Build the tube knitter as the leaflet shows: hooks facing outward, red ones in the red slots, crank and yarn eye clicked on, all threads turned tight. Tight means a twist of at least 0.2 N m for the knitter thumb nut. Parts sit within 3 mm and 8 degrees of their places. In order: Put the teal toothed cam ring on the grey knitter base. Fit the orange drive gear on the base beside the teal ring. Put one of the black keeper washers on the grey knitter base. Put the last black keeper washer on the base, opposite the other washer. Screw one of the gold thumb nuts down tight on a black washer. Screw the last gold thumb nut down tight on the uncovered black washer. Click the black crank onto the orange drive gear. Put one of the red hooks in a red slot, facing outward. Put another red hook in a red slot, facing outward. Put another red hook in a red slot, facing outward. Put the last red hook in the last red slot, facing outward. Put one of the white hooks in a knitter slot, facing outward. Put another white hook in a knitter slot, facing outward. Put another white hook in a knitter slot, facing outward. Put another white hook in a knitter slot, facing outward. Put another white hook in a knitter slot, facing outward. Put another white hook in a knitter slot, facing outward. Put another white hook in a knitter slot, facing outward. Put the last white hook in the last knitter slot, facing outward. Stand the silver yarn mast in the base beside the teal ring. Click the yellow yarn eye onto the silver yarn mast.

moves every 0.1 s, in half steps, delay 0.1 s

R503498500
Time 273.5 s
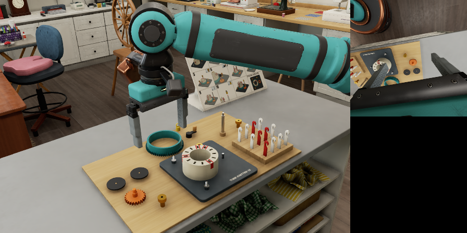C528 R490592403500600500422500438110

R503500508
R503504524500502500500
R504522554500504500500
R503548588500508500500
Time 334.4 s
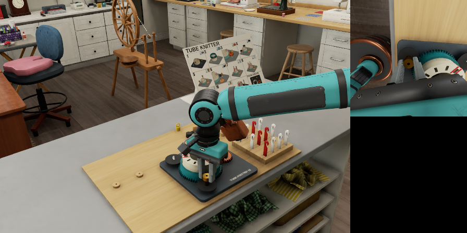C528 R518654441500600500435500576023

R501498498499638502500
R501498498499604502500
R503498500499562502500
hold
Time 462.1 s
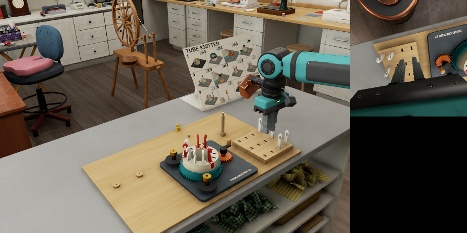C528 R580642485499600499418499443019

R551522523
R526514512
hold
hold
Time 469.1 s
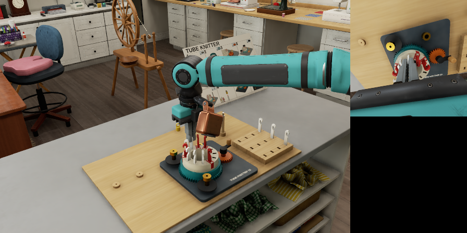C528 R509641475500600500582501557004

R501498498
hold
hold
R503498500500500500510
R503498500500500500509
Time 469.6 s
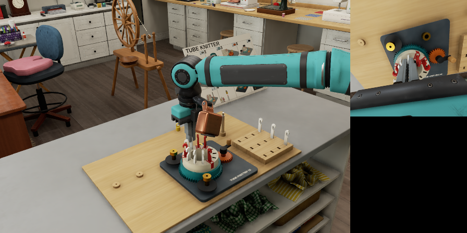C528 R509641475500600500582500557004

hold
R503496500
R503494500
R503482500
R503470500
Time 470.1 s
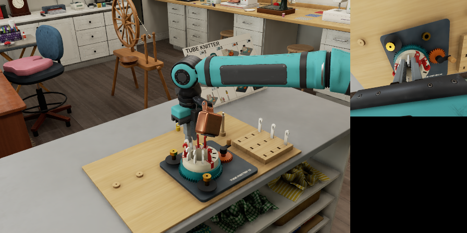C528 R509641475500600500582500557013

R504462501502510501500
R510462504500526500500
R531468516500558500500
R555474532500590500500
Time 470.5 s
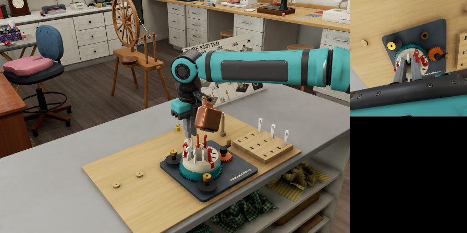C528 R510635476501600500589500546013

R581486550500616500500
R599498560500630500506
R608510568500636500500
R614516570502640501500
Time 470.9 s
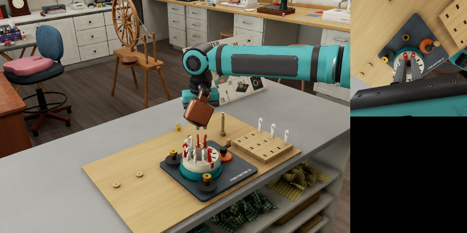C528 R524634485500600499598500478019

R615516572502640501500
R618516571501640498500
R618516571501638498500
R617518573501638498500
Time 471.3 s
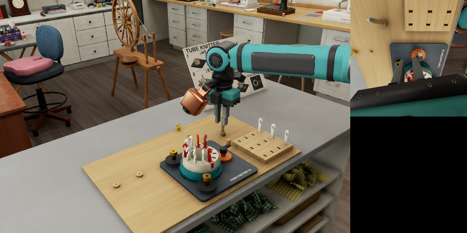C528 R543637496500600499552499415019

R615518572501638498500
R614518570501638498500
R609516566501632498500
R602516563501624498500
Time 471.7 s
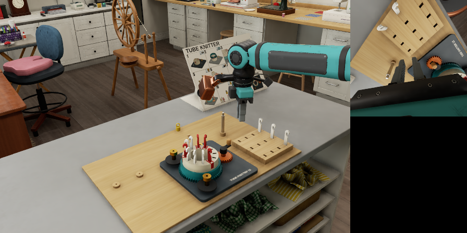C528 R561640508500600499476499403019

R590516555501610498500
R577518549501598498500
R556516533503576497500
R537516522503554497500
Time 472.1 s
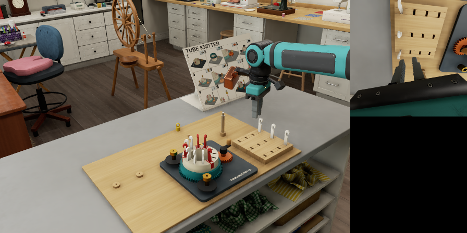C528 R574643516499600499430499429019

R518510510501530498500
hold
hold
hold
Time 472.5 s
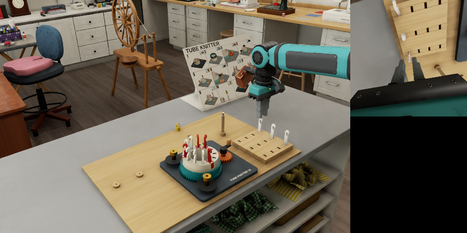C528 R577645518500600499418499443019

hold
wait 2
R498498496
hold
hold
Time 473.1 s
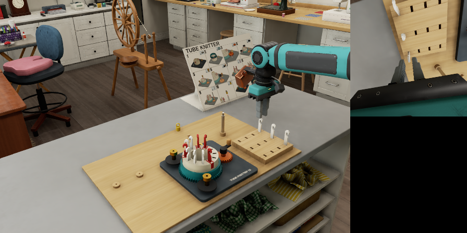C528 R577645518500600499418500443019

hold
hold
R502510501
R502522501
R502530501
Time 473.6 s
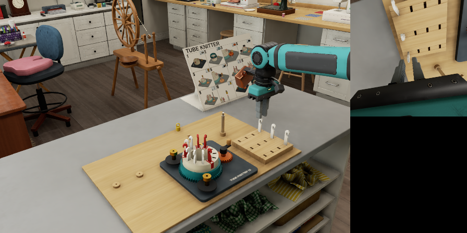C528 R577647518500600499418500443019

R500530500
R501522498
R501514498501500498481
hold
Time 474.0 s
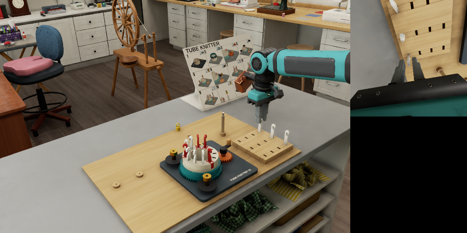C528 R577651518500600499418500443010

hold
hold
R501496498
R501482498
R501460498
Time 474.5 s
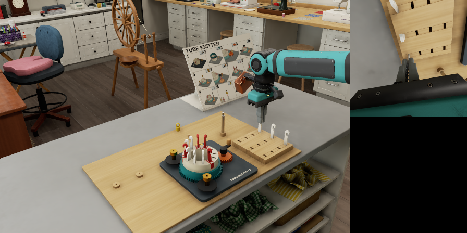C528 R577651518501600500418500443004

R498428496
R495408490500498500500
R478412473500494500500
R460430452499488502500
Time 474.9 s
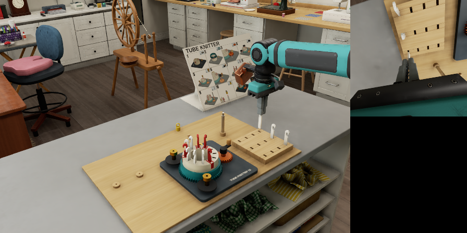C528 R575637516500600500419500441004

R437454424499480502500
R417468401499474502500
R406478386500472500500
R401482379500470500500
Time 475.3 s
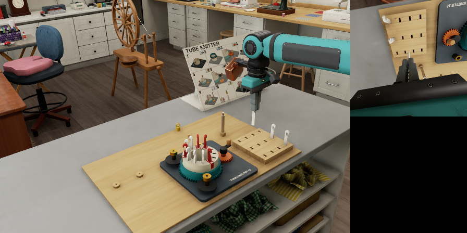C528 R564632503501600500427501432004

R398482379499470502500
R398482379499470502500
R398482379499470502500
R400482378499470502500
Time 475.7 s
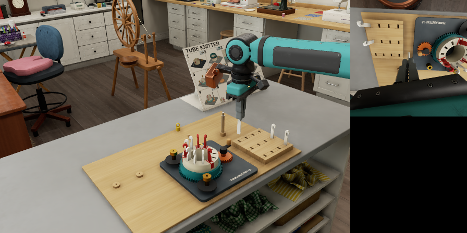C528 R547629484501600501440501420004

R404484385499472502500
R410486393499474502500
R424496410499478502500
R441506427499482502500
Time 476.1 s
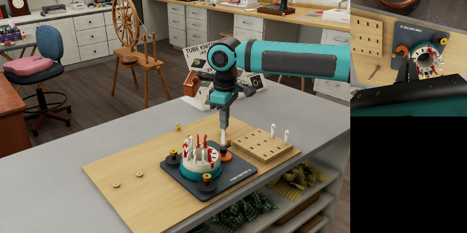C528 R530627465501600501454501411004

R463516454499488502500
R480524474
R494520489
hold
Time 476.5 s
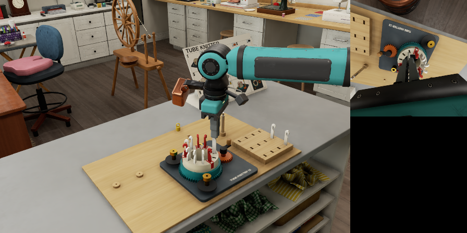C528 R526631460500600500457500410004

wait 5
R503498500
hold
hold
R504504501500498500500
R506510500
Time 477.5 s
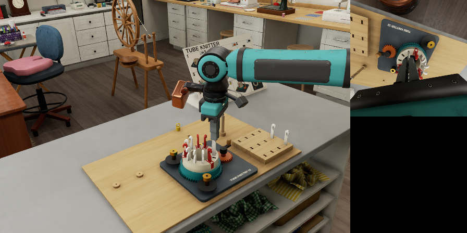C528 R526631460500600500457500410004

R506526500
R504538498
R501546498
R501550498
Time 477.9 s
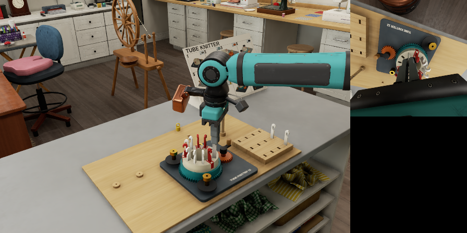C528 R527636460500600500458500409004

R501548498
R503544500
R503530500
hold
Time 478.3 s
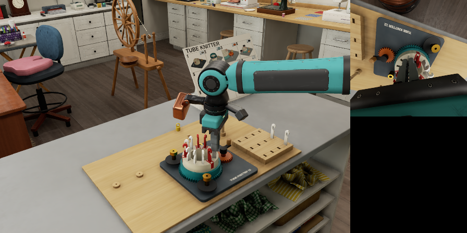C528 R527641460500600500458500409004

R503506500
R503498500
R503496500
hold
hold
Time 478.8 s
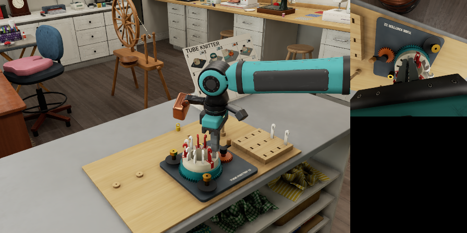C528 R527641460500600500458500409004

R503496500500500500510
R503496500500500500509
hold
hold
R501494498
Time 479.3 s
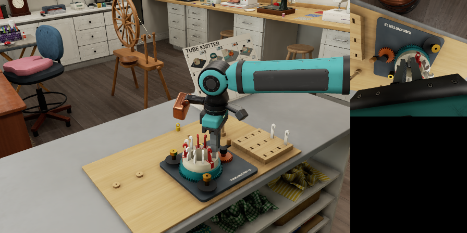C528 R527641460500600500458500409013

R501482498
R501468498
R503452500500506500500
R507446504500514500500
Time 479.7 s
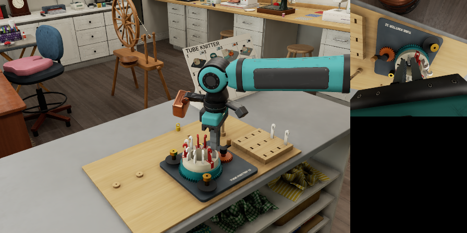C528 R527636460500600500457500410013

R525450517500524500500
R546462535500532500500
R581486560500542500500
R605506581500548500506
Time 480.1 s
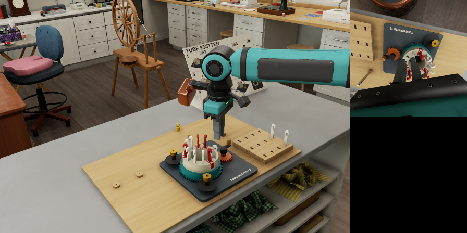C528 R535631467500600500440500420013

R624522595500552500500
R632530602500550500500
R634532601501540498500
R633532603501528498500
